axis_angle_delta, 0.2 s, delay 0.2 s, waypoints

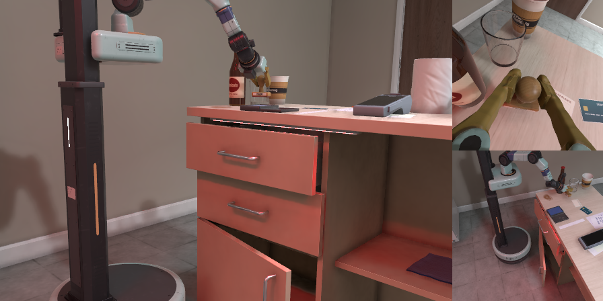R 487 -179 869, 82 22 -53, 26 -96 0, 21. Camera -667 -1103 859, 72 68 -16, 69 -72 1

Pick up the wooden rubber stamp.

position: -2.9 -1.1 0.4; rotation: -0.80 -0.23 0.56 12.8; gripper: 0.1
